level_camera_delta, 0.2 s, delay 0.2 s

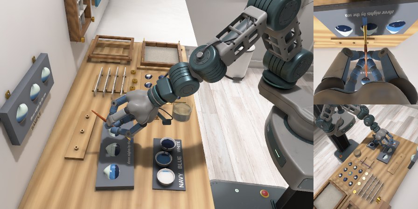R -90 547 542, -73 68 -1, -48 -53 -70, 12, tips 0 -15 156, 15 0 157, 0 17 156, -14 0 157. Base. Camera 670, 5 64 76, 100 -8 0

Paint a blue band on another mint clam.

R451504518499501501488t500506497i488496493m502492496r510496495
